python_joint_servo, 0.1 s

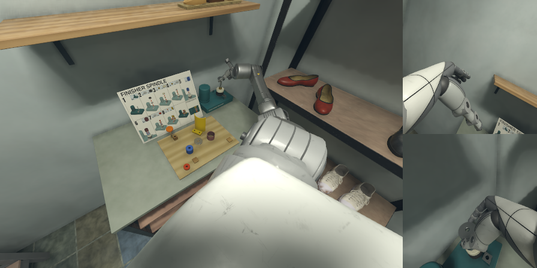R joints 2 53 42 65 -141 49 -124, 529 -861 183, 71 4 -71, 6 -100 0, 29, tips 13 17 134, 16 77 135, 7 49 67, -11 47 60. L joints 58 50 1 141 -128 96 -72, 505 106 561, 48 -77 -43, -88 -42 -23, 104, tips 9 10 133, 25 -112 135, 6 -113 135, -11 -113 131. Torso joints 820. Base. Head -53 50. Camera 101 -63 673, 38 -51 -77, -80 -60 0
right.servo_j([0.035, 0.932, 0.728, 1.130, -2.461, 0.851, -2.161])
right.gripper.move(0.029)
right.move_thumb(0.013, 0.017, 0.134)
right.move_index(0.016, 0.077, 0.135)
right.move_middle(0.007, 0.049, 0.067)
right.move_ring(-0.011, 0.047, 0.060)
left.servo_j([1.012, 0.875, 0.009, 2.453, -2.228, 1.676, -1.265])
left.gripper.move(0.104)
left.move_thumb(0.009, 0.010, 0.133)
left.move_index(0.025, -0.112, 0.135)
left.move_middle(0.006, -0.113, 0.135)
left.move_ring(-0.011, -0.113, 0.131)
torso.move(0.820)
base.move(0.000, 0.000, 0.000)
head.move(-0.921, 0.880)

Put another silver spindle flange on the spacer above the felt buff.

right.servo_j([0.036, 0.932, 0.725, 1.125, -2.460, 0.846, -2.164])
right.gripper.move(0.014)
right.move_thumb(0.014, 0.030, 0.133)
right.move_index(0.018, 0.065, 0.133)
right.move_middle(0.007, 0.049, 0.068)
right.move_ring(-0.011, 0.046, 0.061)
